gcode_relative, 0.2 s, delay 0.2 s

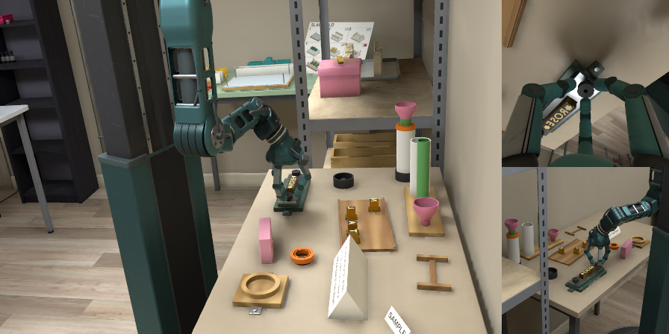R 91 263 49, 0 -1 -100, -80 -60 0, 30, tips 0 -25 152, 20 12 151, -20 11 152. Base. Camera 850 -805 647, -59 72 -36, 79 60 -10

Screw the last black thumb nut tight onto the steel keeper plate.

G91 G1 X0.5 Y0.0 Z-0.7 A0.0 B-0.4 C9.8 S18.2
M100 (thumb) 0.0 5.2 -0.1
M100 (index) -3.2 -1.7 -0.1
M100 (middle) 3.7 -3.0 0.0
